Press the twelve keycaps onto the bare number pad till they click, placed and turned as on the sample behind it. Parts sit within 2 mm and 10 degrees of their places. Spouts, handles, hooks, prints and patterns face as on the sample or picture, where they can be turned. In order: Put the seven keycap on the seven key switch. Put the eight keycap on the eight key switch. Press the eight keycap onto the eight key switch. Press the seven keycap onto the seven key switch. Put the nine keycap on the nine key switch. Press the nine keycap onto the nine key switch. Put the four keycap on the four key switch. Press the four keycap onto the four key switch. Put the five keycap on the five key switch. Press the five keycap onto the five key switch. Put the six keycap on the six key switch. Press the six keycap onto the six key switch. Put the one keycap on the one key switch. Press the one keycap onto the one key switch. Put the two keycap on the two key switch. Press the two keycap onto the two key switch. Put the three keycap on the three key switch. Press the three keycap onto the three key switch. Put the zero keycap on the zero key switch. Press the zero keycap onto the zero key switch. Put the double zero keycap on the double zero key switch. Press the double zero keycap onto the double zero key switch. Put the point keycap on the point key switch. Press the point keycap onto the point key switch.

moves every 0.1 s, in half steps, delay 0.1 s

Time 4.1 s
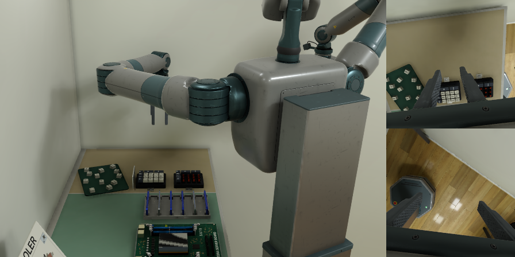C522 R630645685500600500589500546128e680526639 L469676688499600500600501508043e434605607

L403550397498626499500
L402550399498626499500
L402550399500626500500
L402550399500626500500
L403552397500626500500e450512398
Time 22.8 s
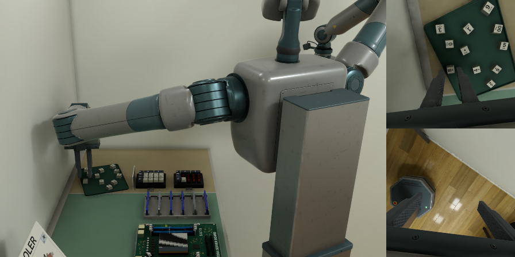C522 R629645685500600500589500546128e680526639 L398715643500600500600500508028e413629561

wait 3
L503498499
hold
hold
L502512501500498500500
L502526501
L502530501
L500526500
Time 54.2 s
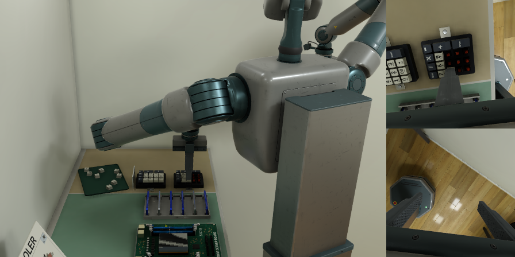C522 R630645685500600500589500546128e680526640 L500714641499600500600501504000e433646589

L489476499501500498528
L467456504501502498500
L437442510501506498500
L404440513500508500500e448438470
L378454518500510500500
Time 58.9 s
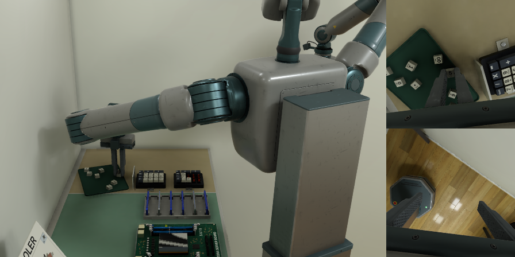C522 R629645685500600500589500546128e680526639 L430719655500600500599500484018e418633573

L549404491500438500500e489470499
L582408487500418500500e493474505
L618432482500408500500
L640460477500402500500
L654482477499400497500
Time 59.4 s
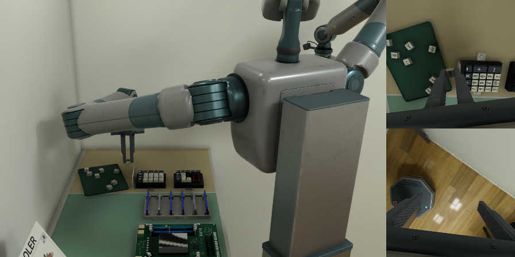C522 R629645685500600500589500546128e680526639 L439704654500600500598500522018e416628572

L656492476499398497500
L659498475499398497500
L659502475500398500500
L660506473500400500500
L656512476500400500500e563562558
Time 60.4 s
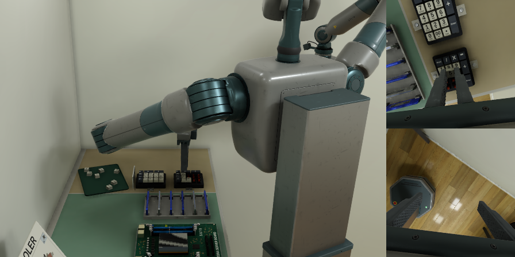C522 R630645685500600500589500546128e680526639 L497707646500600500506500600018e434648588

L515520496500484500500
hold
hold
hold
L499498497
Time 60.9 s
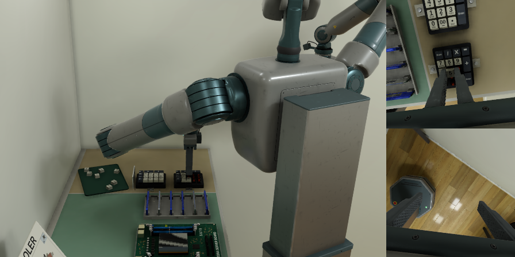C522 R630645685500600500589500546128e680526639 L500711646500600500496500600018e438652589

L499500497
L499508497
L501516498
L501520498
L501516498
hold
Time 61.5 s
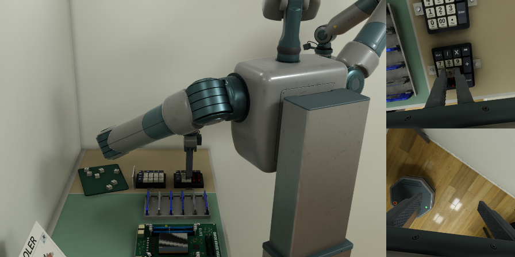C522 R630645685500600500589500546128e680526639 L500713646500600500496500600018e438653589

hold
hold
hold
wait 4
L497498496501500498505
hold
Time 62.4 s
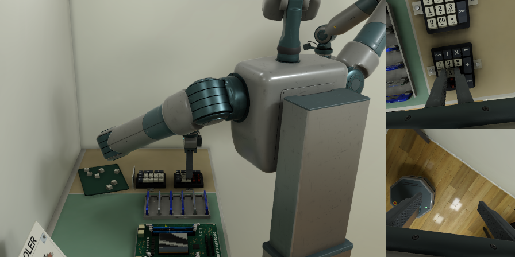C522 R630645685500600500589500546128e680526639 L500714646500600500496500600020e439654588

hold
hold
L499496497
L499492497
L499490497
hold
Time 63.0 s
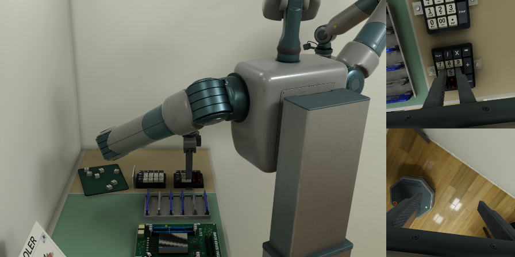C522 R630645685500600500589500546128e680526639 L500714646500600500496500600023e438654588

hold
hold
hold
L499500497500500500477
L499502497
L499506497
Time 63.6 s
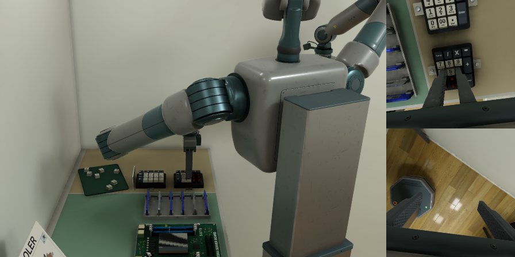C522 R630645685500600500589500546128e680526639 L500713646500600500496500600011e438653588

L499514497
L499530497
L499544497
L499546497
L499548497
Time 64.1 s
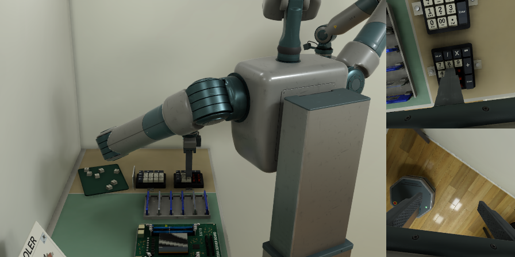C522 R630645685500600500589500546128e680526639 L500714646500600500496500600000e438654588

hold
hold
hold
hold
L495510496
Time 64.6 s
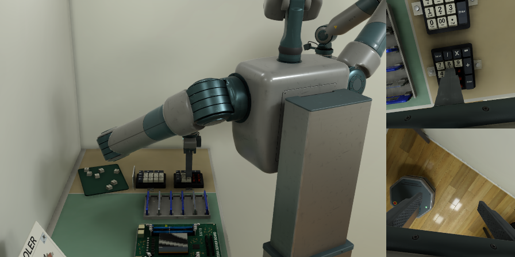C522 R630645684500600500589500546128e680526640 L500714646500600500496500600000e439654588

L489478495500498500528e488484501
L465458494500488500500
L435442493500476500500
L403440488500466500500
L377452487500460500500
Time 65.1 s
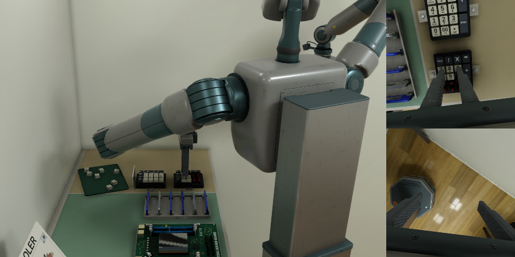C522 R629645686500600500589500545128e680526639 L495709646500600500489500599028e436652587

L359470487500458500500
L350482489500458500500
L344490491500458500500e443466421
L345494489502458501500e448466424
L345496489502458501500e454464431
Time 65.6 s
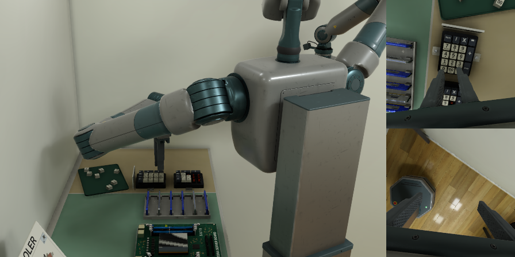C522 R630645685500600500589500546128e680526639 L468704644501600500463501593028e424646573

L346498487502458501500
L346502487500460500500
L348510488500460500500
L363530489499460502500
L386548491501460503500
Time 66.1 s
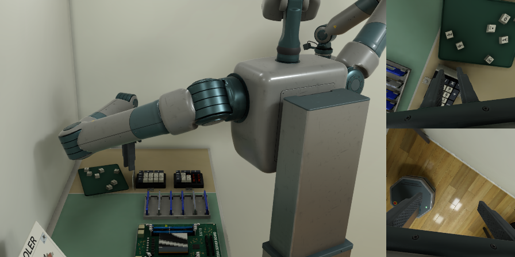C522 R630645685500600500589500546128e680526639 L439705642501600500439501580028e417640561

L423558494501462503500
L453558495501468503500
L479542497502478501500
hold
hold
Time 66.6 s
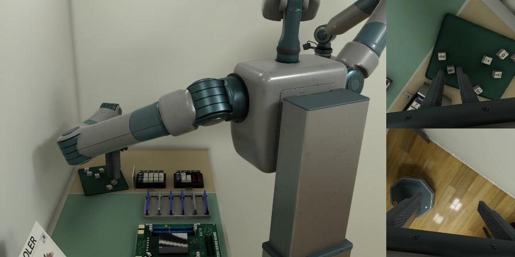C522 R629645685500600500589500546128e680526639 L426715641500600500424500565028e417642557

L501502498500498500500
hold
hold
L501512498
L499526497
L499532497500498500500
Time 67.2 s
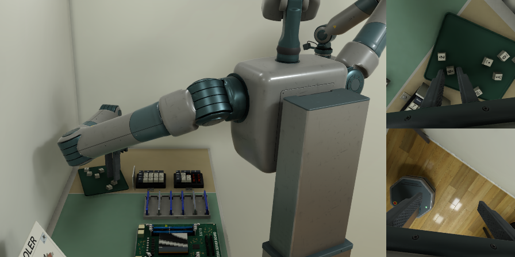C522 R629645685500600500589500546128e680526639 L426716641500600500423500564028e417643557

L501526498
L501516498
L501508498
hold
hold
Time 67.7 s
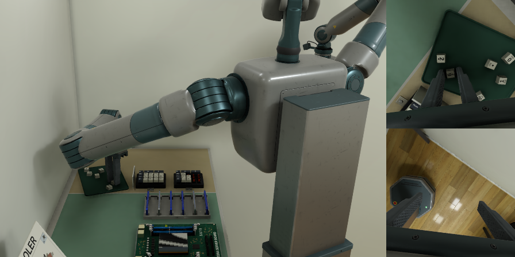C522 R629645685500600500589500546128e680526639 L426720641501600500422501563028e418645557

L501500498500500500487
hold
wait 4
L501486498
L501472498502504501500
L507444499502522501500e487470505
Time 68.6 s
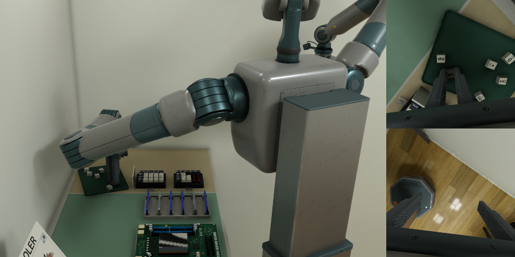C522 R629645685500600500589500546128e680526639 L426721641501600500422501563018e418645557

L521424502500546500500
L551412505500574500500
L581412508500596500500
L606426512500610500500
L624442514500616500500
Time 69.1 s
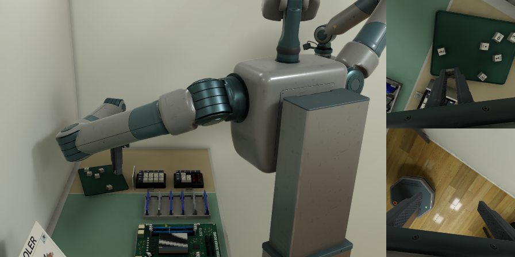C522 R629645685500600500589500545128e680526639 L432708642500600500445500584018e416639558

L635460515500618500500e516490563
L641474516500618500500e522494573
L642484514498618499500e528498578
L642492514498618499500e536502582
L644498515498618499500e541506585
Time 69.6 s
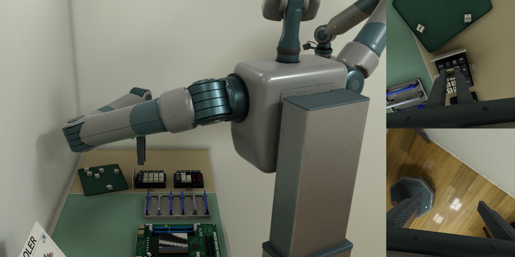C522 R630645685500600500589500546128e680526639 L456700645500600500519500598018e418637569

L643504517500618500500e546506587
L643512517500620500500
L640518515501618498500
L629530514501612498500
L613542511501602498500
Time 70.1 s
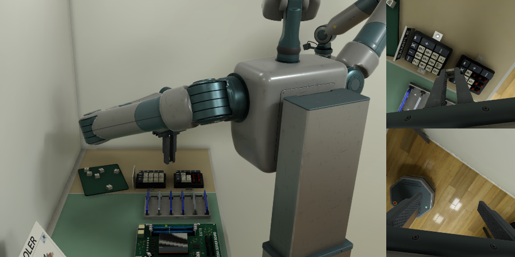C522 R630645685500600500589500546128e680526639 L484701649500600500583500556018e427638586

L583548507500582500500
L554548504500560500500
L527534500500536500500
L512520499
hold
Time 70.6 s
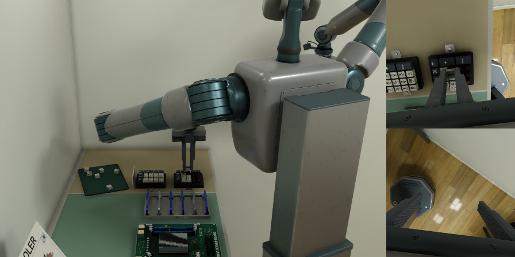C522 R630645685500600500589500546128e680526639 L500709651500600500600500507018e436642595

hold
hold
hold
L499508497
L499516497
L499520497
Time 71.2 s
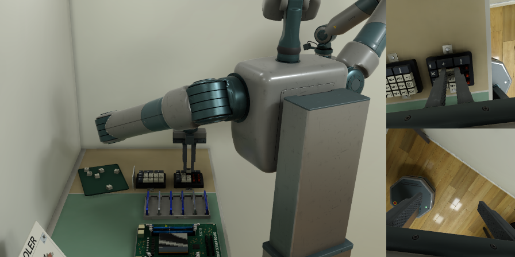C522 R630645685500600500589500546128e680526639 L500711651500600500600500504018e436642595

L499516497
hold
hold
hold
hold
L499500497500500500505
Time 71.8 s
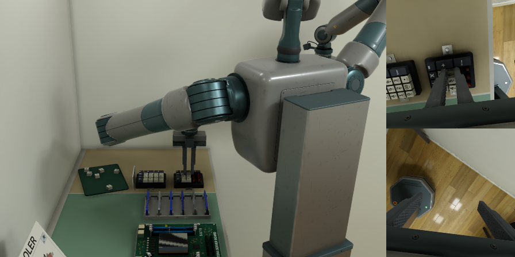C522 R630645685500600500589500546128e680526639 L500714651500600500600500504018e437644595

hold
hold
L499498497
L499494497
L499490497
L499488497
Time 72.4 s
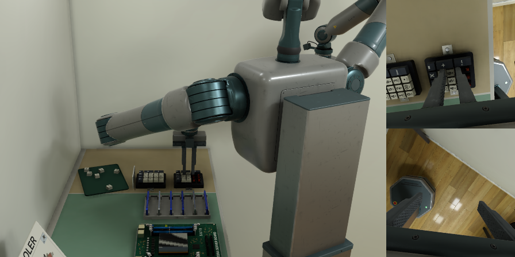C522 R630645685500600500589500546128e680526639 L500714651500600500600500504023e437644595

hold
hold
hold
hold
L499498497501500498477
L499502497
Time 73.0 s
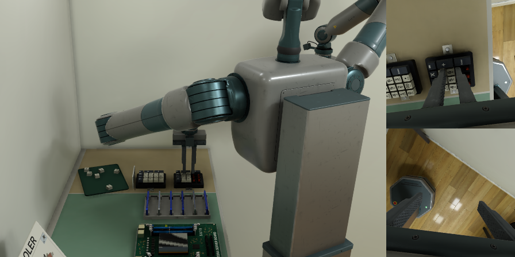C522 R630645685500600500589500546128e680526639 L500713651500600500600500504023e436643595

L499506497
L499516497
L499532497
L499546497e508516497
L500546496
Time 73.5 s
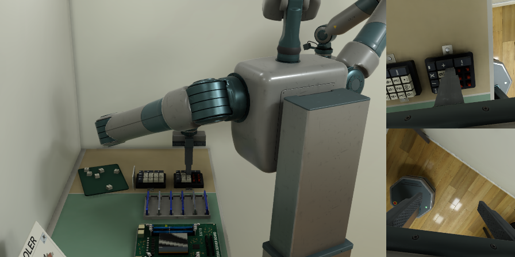C522 R630645685500600500589500546128e680526639 L500714651500600500600500504000e436644594

hold
hold
hold
L498544495
hold
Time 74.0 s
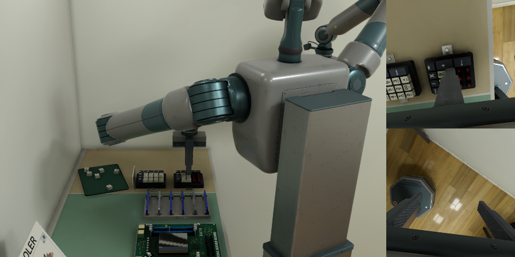C522 R630645685500600500589500546128e680526640 L500714651500600501600500504000e436643594

L497540496
L495510497
L487478498498496499528
L462458501500480500500
L428444507499458502500
L396444512502432501500
L372456515500412500500
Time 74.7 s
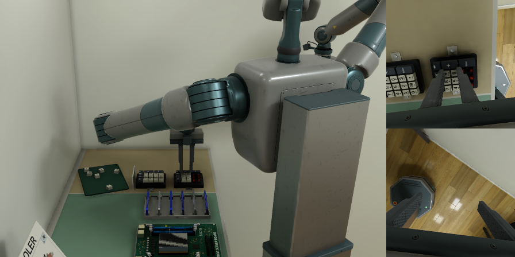C522 R630645686500600500589500545128e680526639 L496711652500600500599500512028e434642593

L354470520500400500500
L346482523500394500500e457482446
L342490523500392500500e464484451
L341494525500392500500e469486458
L340496522500392500500e476488464
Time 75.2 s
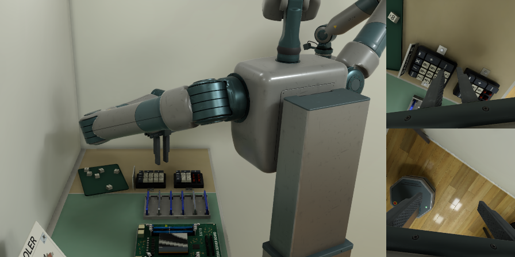C522 R630645685500600500589500546128e680526639 L470705656501600500574500568028e425638583

L342498523502392501500
L342502523501392503500
L342506523501392503500
L341512525501392503500
L345520525501394503500
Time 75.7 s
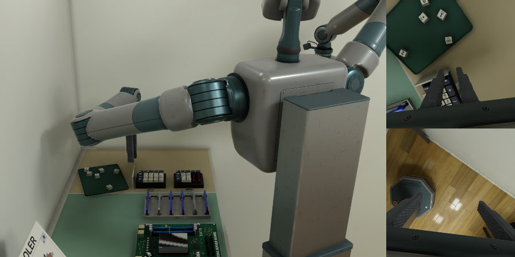C522 R630645685500600500589500545128e680526639 L443704660501600500518500598028e422636578

L356532521501398503500
L373542518501408503500e516504530
L405548512501426503500
L438548508501446503500
L469534505502468501500
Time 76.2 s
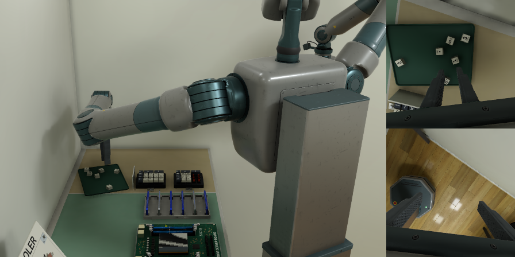C522 R629645685500600500589500546128e680526639 L413711665501600499449501586028e424636581

hold
hold
hold
L501500498
hold
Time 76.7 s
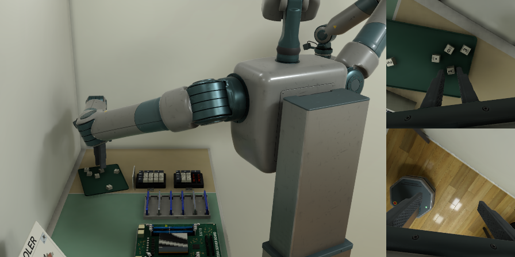C522 R630645685500600500589500546128e680526639 L409715666501600500437500578028e425638582

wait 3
L503498499
hold
hold
L501512498
L501526498
L501532498
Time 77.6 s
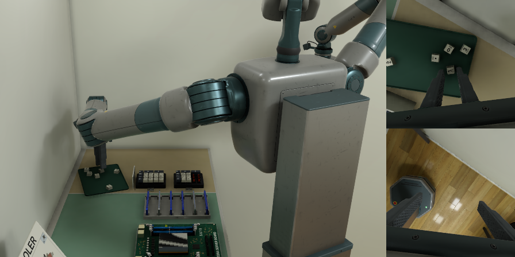C522 R630645685500600500589500546128e680526639 L409716666500600500437500578028e425638582

L501528498
hold
L499508497
hold
hold
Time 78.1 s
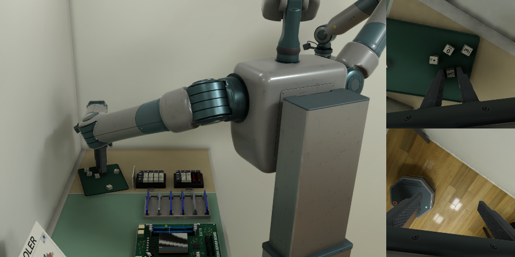C522 R630645685500600500589500546128e680526639 L409721666501600500437500578028e427640583

hold
L501498498500500500487
hold
hold
hold
hold
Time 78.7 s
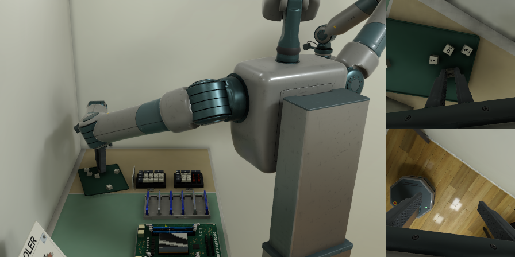C522 R630645685500600500589500546128e680526639 L409721666501600500437500578018e427640583

hold
L499486497
L502470496500504500500
L517444493500518500500
L537424489500536500500
L570420479500560500500e473472469
L603424470500578500500e474476467
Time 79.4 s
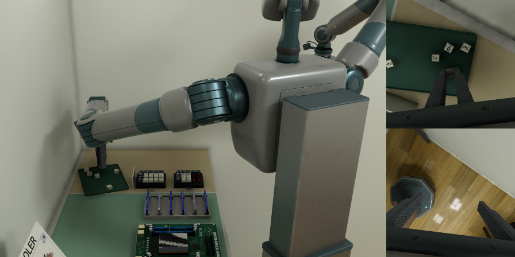C522 R629645685500600500589500546128e680526639 L411715666500600500443500582018e425638582

L629440463500588500500e477482469
L643454458500594500500
L651470456498596499500
L653480455498596499500
L658488455498596499500
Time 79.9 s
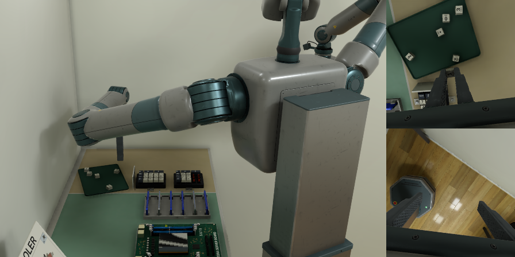C522 R630645685500600500589500545128e680526639 L433703660499600501494499600018e420635575

L658492455499596497500
L658496455499598497500
L658500455499598497500
L657502457498598499500e527510544
L657506457498596499500
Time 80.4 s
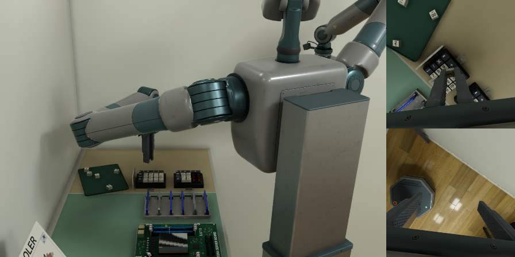C522 R630645685500600500589500546128e680526639 L463702652499600501554500584018e422637577

L655508456498596499500
L653514457498594499500
L643522458498590499500
L630530461498582499500
L600538469499566497500
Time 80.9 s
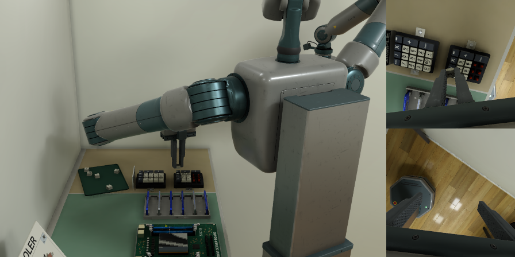C522 R630645685500600500589500546128e680526639 L492704644499600500593501536018e429640587

L569540478501548498500
L537530487501528498500
hold
hold
hold
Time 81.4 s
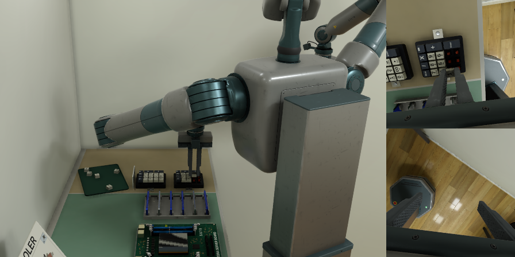C522 R630645685500600500589500546128e680526639 L505710641500600500600500506018e436645593

hold
L499508497
L499518497
L499520497
L498516499
L498508499
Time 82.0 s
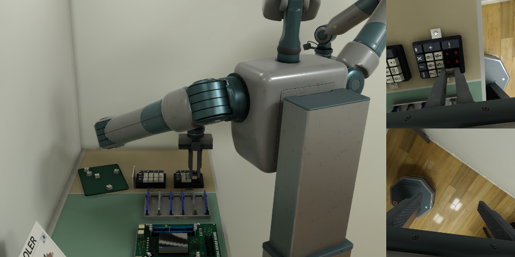C522 R630645685500600500589500546128e680526639 L506712641500600500600500504018e436646592

hold
hold
L499500497
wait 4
L497498496
hold
hold
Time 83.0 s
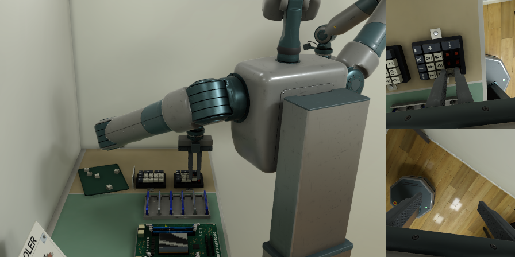C522 R630645685500600500589500546128e680526639 L506714641500600500600500505018e436647592

hold
hold
L499498497500500500505
hold
hold
hold
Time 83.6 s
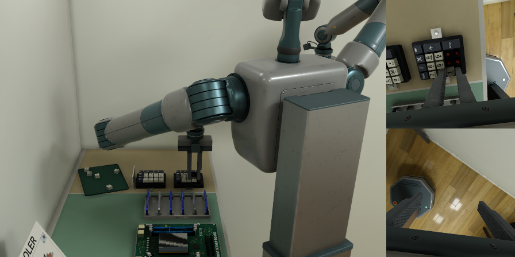C522 R630645685500600500589500546128e680526639 L505714641500600500600500505023e436647592

L501496498
L500492500
hold
L498492499
hold
hold
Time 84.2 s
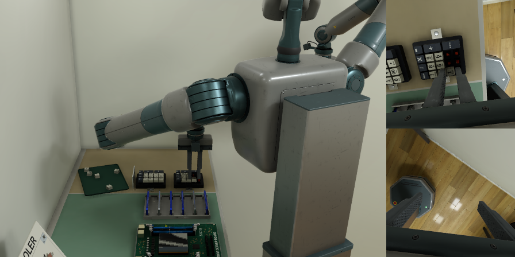C522 R630645685500600500589500546128e680526639 L506713641500600500600500504023e436646592

hold
hold
L499500497500500500477
L499502497
L501506498
L501514498
